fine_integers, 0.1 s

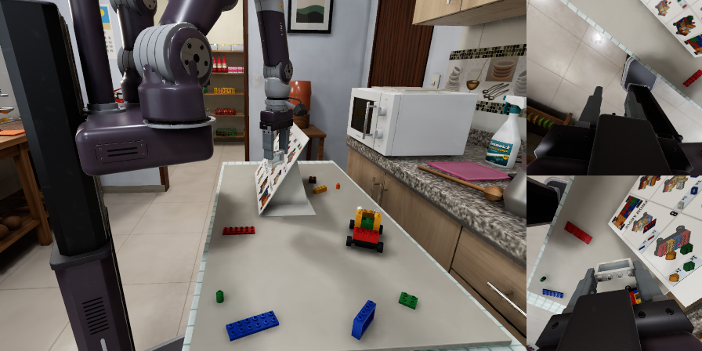R 362 -49 1044, 1 1 -100, 93 37 1, 63. L 265 362 1138, 0 0 -100, -2 -100 0, 40. Base. Camera -66 -721 1262, 47 81 -34, 87 -49 1
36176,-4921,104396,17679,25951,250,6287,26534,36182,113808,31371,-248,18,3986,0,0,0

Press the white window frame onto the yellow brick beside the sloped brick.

39191,-9401,104135,20479,23756,38,5383,26563,36187,113803,31390,-246,15,3986,3,2,3
